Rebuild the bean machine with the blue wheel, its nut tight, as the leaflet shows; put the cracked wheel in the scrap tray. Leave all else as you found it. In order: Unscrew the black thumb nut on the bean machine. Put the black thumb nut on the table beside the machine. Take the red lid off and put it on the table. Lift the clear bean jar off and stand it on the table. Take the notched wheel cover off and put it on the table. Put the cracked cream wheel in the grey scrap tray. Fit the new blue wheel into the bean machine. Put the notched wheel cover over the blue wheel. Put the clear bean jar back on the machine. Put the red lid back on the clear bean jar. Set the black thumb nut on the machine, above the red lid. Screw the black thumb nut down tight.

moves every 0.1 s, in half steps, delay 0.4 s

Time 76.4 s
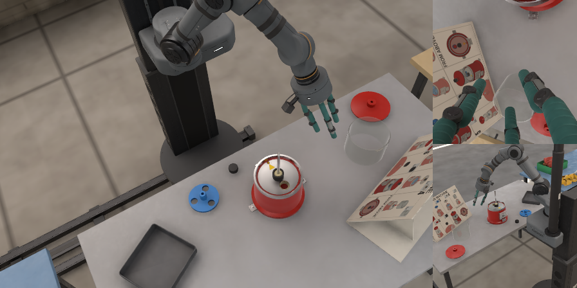C556 R552764432533593481411537528056e485665471

R412470445520566520500
R413486446517566521500
R424512451513560520500
R451554468507538514500
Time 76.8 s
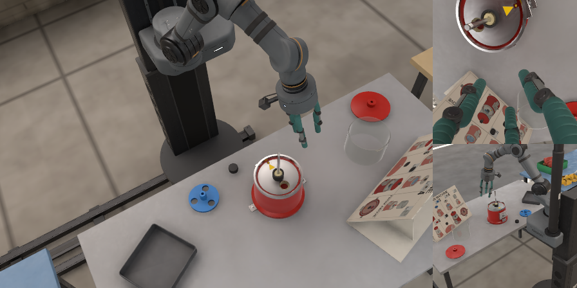C556 R536756422519598490430521568056e479664465

R480590487503516507500
R495604497
R500602500
R500596500
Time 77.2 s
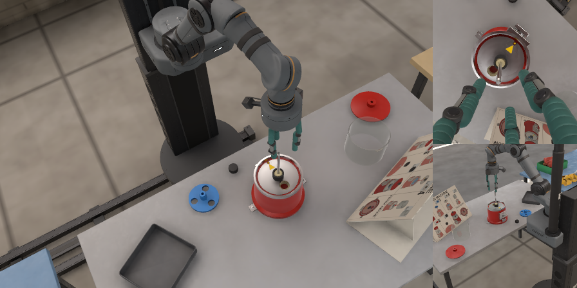C556 R518753411503600499468502595056e479667457

R500586500
R500566500
R500544500498500499463
R500520500
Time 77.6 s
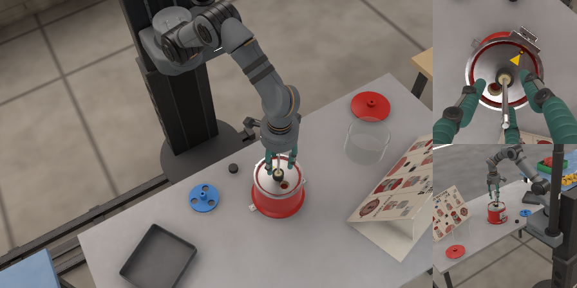C556 R515777410500600501475499597056e482674450

hold
R500500500
hold
hold
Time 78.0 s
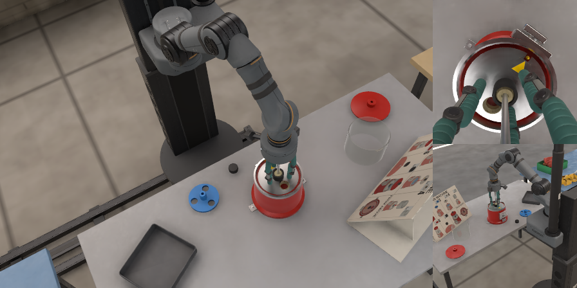C556 R515790410500600500475500597053e486680446

hold
hold
hold
hold
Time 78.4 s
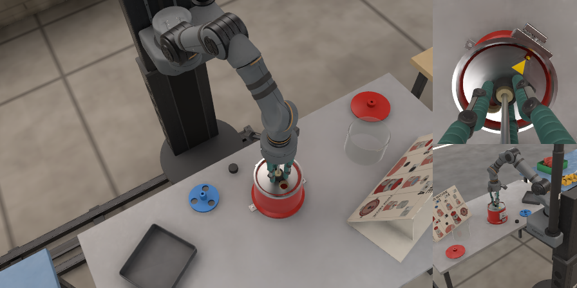C556 R515790410500600500475500597033e486680446

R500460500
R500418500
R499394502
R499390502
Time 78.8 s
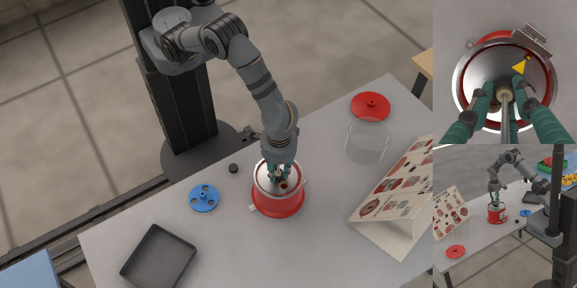C556 R515790410500600500475500597032e486680446

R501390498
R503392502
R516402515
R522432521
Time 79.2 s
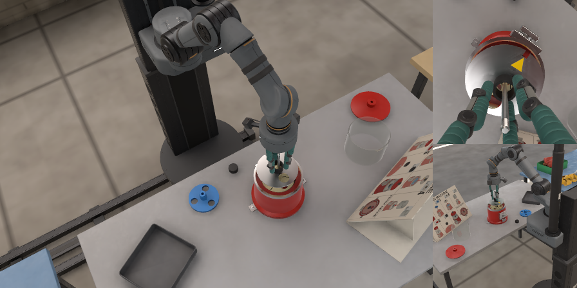C556 R515772410501600499475501597034e482674450

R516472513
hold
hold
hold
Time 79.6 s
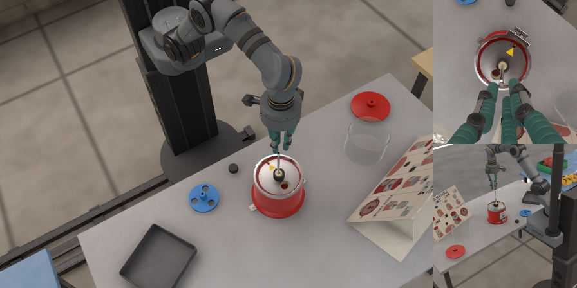C556 R517750412501600499475501597019e479668456

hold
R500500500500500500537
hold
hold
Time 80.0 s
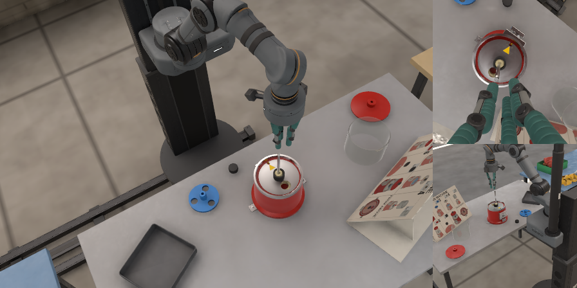C556 R518748412500600500475500597019e481667457

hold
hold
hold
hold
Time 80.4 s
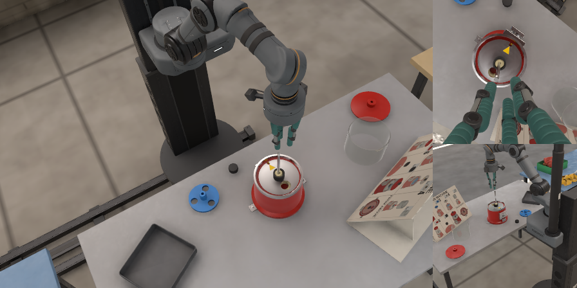C556 R518748412500600500475500597029e481667457

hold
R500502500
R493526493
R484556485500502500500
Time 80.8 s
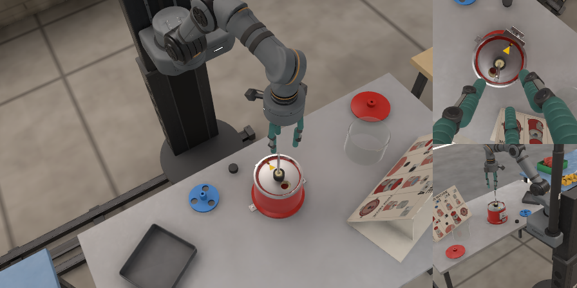C556 R518748412500600500475500597056e481667457

R485580486500504500500
R491590492500506500500
R498594499
R500594500498504499500
R500588500498504499500
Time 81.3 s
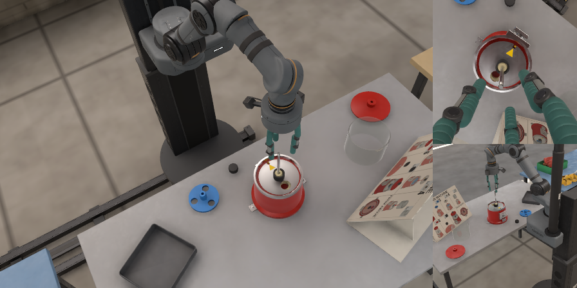C556 R516754411500600500476500597056e480668456

R499578502500504500500
R499562502
R500544500
R500524500
